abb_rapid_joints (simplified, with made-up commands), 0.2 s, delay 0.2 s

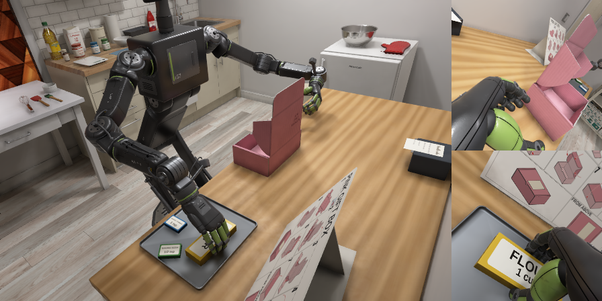R joints 53 54 -52 65 64 -50 7, 607 -442 863, 0 0 -100, 100 0 0, 52, tips 16 12 124, 20 79 125, 4 79 125, -13 79 121, -28 88 110. L joints 38 49 -30 63 128 -80 -12, 495 269 954, -40 -83 -38, -90 43 0, 62, tips 15 -8 124, 21 -85 125, 4 -85 125, -13 -86 122, -27 -88 109. Torso joints 435. Base. Camera 1023 -828 1519, -56 62 -55, 78 63 -7
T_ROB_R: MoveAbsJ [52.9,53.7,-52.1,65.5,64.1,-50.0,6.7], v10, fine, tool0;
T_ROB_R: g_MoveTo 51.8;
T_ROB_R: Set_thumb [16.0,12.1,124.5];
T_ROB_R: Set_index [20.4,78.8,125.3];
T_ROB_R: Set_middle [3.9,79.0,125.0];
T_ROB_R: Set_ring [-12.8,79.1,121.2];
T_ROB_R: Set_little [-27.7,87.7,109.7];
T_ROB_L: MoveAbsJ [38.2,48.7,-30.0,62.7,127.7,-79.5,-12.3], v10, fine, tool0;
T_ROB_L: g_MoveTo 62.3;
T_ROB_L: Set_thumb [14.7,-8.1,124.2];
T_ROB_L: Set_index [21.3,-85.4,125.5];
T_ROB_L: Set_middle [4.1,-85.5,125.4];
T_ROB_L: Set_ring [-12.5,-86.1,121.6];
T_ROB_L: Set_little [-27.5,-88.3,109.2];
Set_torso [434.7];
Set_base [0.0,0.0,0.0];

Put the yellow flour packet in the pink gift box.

T_ROB_R: MoveAbsJ [57.1,56.1,-50.6,70.1,64.4,-57.1,8.3], v300, fine, tool0;
T_ROB_R: g_MoveTo 37.0;
T_ROB_R: Set_thumb [17.4,38.5,119.4];
T_ROB_R: Set_index [20.1,63.9,122.6];
T_ROB_R: Set_middle [4.2,70.4,123.1];
T_ROB_R: Set_ring [-12.6,76.1,120.7];
T_ROB_R: Set_little [-27.8,89.4,109.5];
T_ROB_L: MoveAbsJ [38.1,48.7,-30.0,62.8,127.7,-79.5,-12.4], v10, fine, tool0;
T_ROB_L: g_MoveTo 62.4;
T_ROB_L: Set_thumb [14.8,-8.3,124.2];
T_ROB_L: Set_index [21.3,-85.5,125.5];
T_ROB_L: Set_middle [4.0,-85.5,125.6];
T_ROB_L: Set_ring [-12.5,-85.4,121.3];
T_ROB_L: Set_little [-27.3,-88.3,109.1];
